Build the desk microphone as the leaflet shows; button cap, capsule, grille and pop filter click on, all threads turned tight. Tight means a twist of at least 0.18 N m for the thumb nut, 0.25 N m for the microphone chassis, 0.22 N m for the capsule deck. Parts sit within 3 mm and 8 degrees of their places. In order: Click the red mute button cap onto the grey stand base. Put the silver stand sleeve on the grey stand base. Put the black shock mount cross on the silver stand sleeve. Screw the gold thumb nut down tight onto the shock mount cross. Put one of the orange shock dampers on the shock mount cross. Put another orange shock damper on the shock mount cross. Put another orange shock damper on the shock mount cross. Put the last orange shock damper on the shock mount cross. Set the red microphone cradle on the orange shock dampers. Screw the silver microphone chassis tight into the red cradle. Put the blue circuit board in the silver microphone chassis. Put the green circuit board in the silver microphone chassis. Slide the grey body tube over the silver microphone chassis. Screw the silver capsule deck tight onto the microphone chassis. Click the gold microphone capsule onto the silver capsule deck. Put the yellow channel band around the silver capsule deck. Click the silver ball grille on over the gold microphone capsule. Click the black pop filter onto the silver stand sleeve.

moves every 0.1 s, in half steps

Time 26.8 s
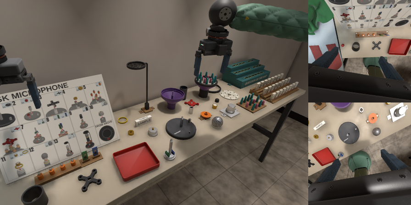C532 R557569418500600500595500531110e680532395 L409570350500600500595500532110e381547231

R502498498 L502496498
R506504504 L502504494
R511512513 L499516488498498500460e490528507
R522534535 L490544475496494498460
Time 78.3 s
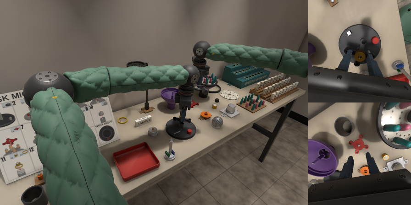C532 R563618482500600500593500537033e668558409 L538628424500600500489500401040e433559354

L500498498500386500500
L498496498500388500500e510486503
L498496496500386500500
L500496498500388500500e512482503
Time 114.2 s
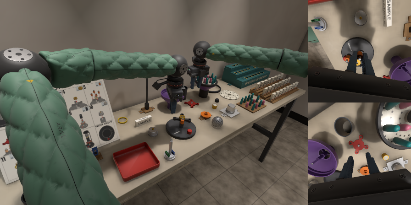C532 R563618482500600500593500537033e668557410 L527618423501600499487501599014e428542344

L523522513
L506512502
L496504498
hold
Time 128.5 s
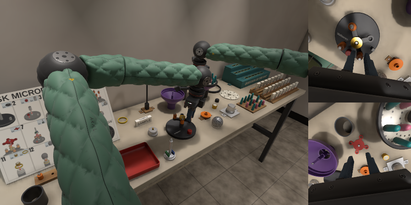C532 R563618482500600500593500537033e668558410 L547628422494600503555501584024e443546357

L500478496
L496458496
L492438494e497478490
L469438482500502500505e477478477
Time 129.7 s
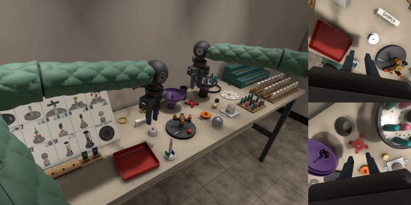C532 R563618482500600500593500537033e668558409 L498615396497600503566500575029e404545320

L372498434498510498500e417538387
L376498435498510500500e427538388
L374498436498510500500e435538384
L376498435498510500500e443538381
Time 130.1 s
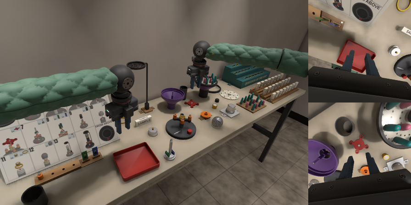C532 R562618481500600500593500537033e668558410 L471615383498600502571500570029e388552293

L376496435498510500500e451540381
L380496435498510500500e459544384
L374498436498510500500e465548382
L378498437498510500500e473548387
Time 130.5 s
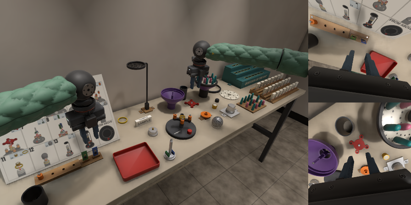C532 R562618481500600500593500537033e668558410 L444615369499600501576500564029e378561264

L378496435498510500500e481548391
L378502435498510500500e488548395
L378510437498510500500e494546402
L388532443498508500500
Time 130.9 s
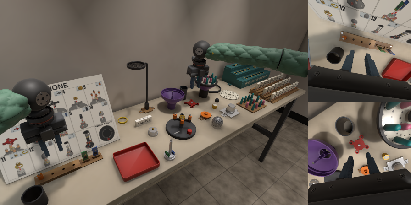C532 R562618481500600500593500537033e668558410 L418617355500600501581499559029e375572239

L407560452498508500500
L436570466
L471552484500502502500
L492530494
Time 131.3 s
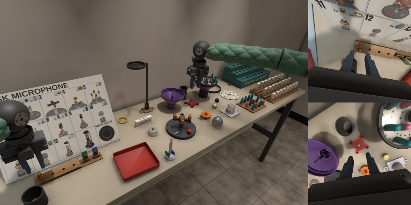C532 R562618481500600500593500537033e668558410 L406630349500600500583500556029e376580226

L502510498
hold
hold
hold
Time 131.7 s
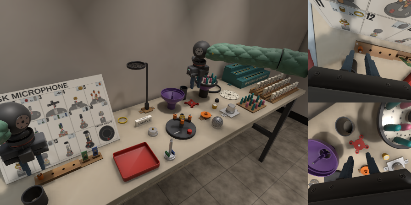C532 R562618481500600500593500537033e668558410 L406631349500600500583500556029e376581226

hold
hold
L506494500
L508494502
hold
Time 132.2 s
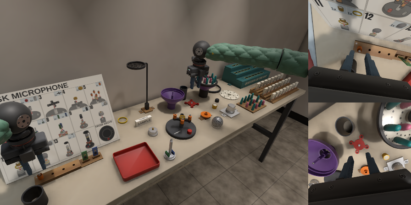C532 R562618481500600500593500537033e667558410 L407631349500600500583500556029e376581226

hold
hold
L500502500
L500508500
L500524500
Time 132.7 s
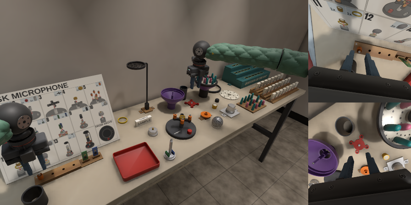C532 R562618481500600500593500537033e668558410 L407632349500600500583500556029e376581227

L502536500
L502536498
L502528498
L502514498
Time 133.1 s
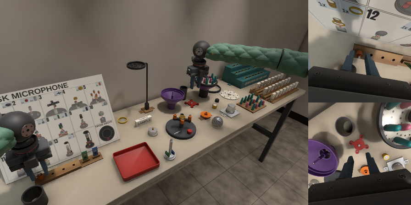C532 R562618481500600500593500537033e668558410 L407640350500600500583500556029e376582227

L502504498
hold
L502498500500500500471
hold
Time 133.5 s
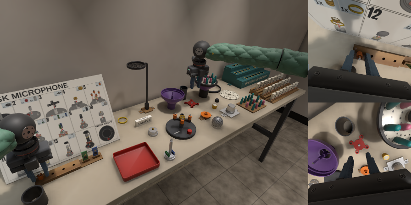C532 R562618481500600500593500537033e668558410 L407641349500600500583500556029e376582227

hold
hold
hold
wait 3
L502484498
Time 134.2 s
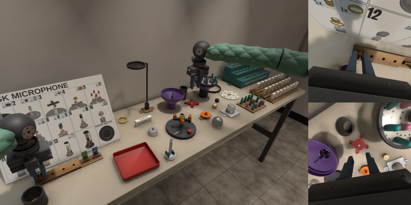C532 R562618481500600500593500537033e668558410 L407641350500600500583500556014e376582227

L504470500
L512440505500502500500e499476522
L527412512e498466538
L558388535500504500500
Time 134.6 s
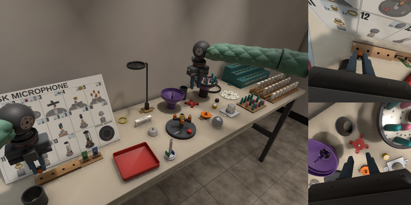C532 R562618481500600500593500537033e668558410 L409629351500600500583500555014e376579229

L591396553500506500500
L610424565500508500500
L619452571500508500500e510438630
L621476573500506500500e516444635
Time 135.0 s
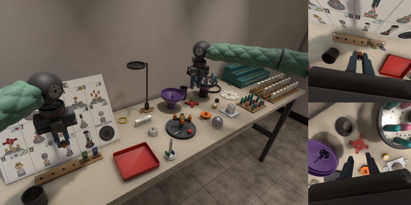C532 R562618482500600500593500537033e668558410 L430613364500600500586500551014e376567251

L621490571500506498500e524448635
L623498571500508498500
L621496571500508500500
L625498573500508500500e547466643
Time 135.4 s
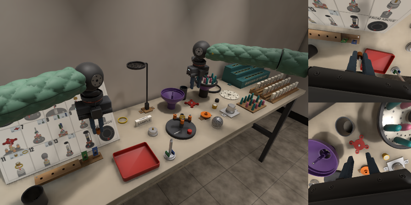C532 R562618481500600500593500537033e667558410 L455612380500600499589501546014e382557278

L623498573502508498500e557466639
L621496571502508498500e562472632
L621496571502508500500e570478634
L623496573500508500500e576486634
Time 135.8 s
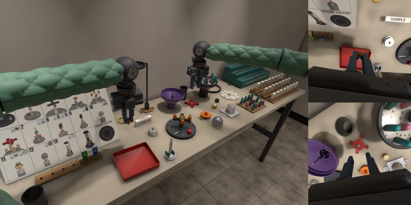C532 R563618482500600500593500537033e668558410 L481612396500600499591500541014e394549305

L621498573500508498500e580492625
L621498573500508498500e588492621
L619496571502508500500e593494615
L619496571502506500500e599500610
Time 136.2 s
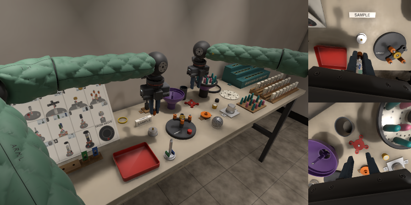C532 R563618482500600500593500537033e668558410 L507612412500600498593500536014e412545330

L616498569502506500500e600506602
L616502569502508500500e606514600
L610510567502508498500e604518590
L583532551500506498500e580528569
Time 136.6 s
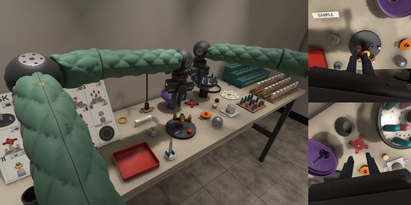C532 R563618482500600500593500537033e668558409 L532614428500600498595500531014e433546350

L552548531
L521540513
L504522502
L498506498
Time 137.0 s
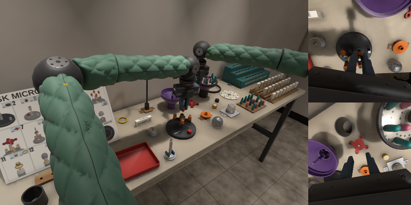C532 R563618482500600500593500537033e668557410 L539622432501600498596500530014e440550356

hold
hold
hold
hold
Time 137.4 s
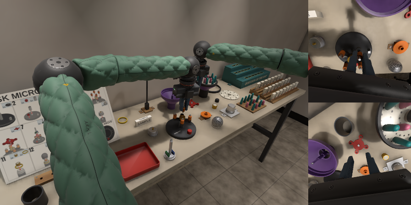C532 R563618482500600500593500537033e668557409 L540622433501600498596500529014e440550356

hold
L496496496
L494496494
hold
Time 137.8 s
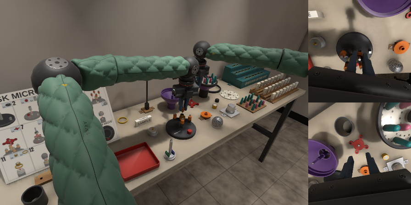C532 R563618482500600500593500537033e668557410 L539622432501600498596500530014e439550356

L498498496
hold
hold
L500498498502500500500
L502502498
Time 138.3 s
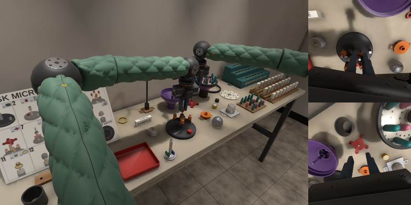C532 R563618482500600500593500537033e668557409 L539623432501600499596500529014e439550356

L500510498502500502500
L500518498
L500520498502500500500
L498516498
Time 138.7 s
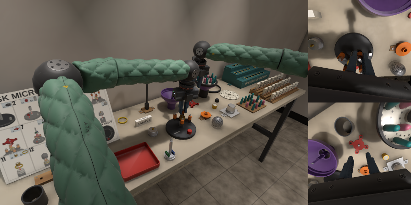C532 R563618482500600500593500537033e668557410 L539626432500600500596500529014e439552356

L498510496
hold
hold
L500500498500500500510
hold
